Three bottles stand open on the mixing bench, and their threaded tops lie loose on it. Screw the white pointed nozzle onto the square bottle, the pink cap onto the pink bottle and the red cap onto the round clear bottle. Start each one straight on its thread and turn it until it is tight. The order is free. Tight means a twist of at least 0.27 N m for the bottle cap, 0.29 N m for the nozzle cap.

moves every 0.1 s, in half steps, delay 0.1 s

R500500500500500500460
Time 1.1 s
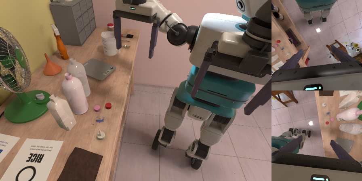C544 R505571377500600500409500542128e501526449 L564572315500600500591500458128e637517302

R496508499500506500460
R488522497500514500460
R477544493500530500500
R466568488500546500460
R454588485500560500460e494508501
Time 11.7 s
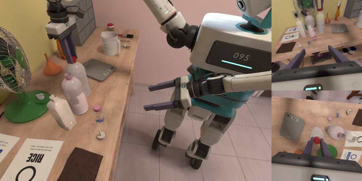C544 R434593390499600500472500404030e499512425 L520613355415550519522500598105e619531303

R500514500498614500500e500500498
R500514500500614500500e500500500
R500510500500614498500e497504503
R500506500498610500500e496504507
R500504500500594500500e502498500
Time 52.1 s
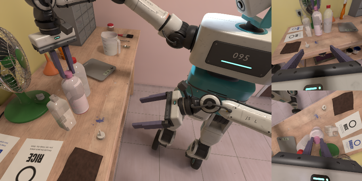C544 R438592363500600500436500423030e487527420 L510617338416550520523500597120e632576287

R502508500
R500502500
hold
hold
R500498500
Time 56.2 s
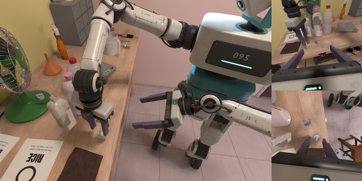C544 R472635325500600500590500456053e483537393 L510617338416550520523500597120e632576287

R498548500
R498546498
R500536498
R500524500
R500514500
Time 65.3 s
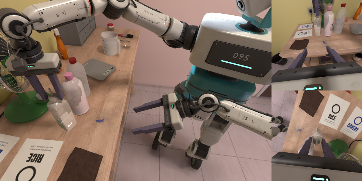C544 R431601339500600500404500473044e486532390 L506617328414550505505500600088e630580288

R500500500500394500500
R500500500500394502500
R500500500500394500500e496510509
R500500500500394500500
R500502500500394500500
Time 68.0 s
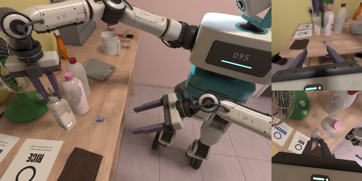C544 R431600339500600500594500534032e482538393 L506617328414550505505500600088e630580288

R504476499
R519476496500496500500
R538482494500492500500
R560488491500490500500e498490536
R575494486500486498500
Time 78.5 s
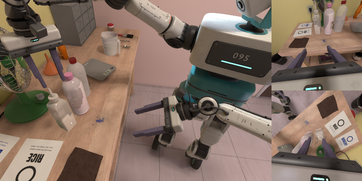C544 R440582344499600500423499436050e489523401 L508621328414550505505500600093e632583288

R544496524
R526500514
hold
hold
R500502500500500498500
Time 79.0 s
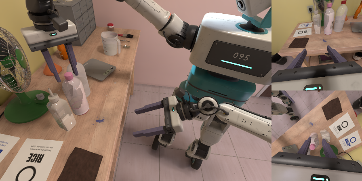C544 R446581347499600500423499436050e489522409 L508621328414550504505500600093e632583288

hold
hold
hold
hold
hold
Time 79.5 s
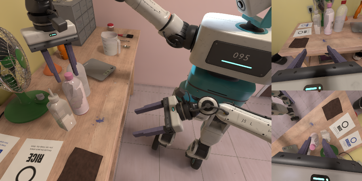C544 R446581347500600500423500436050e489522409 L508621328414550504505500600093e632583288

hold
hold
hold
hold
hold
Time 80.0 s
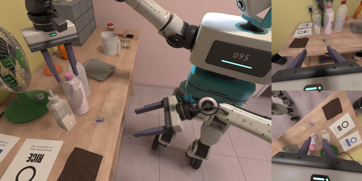C544 R446581347500600500423500436050e489522409 L508621328414550504505500600093e632583288

done
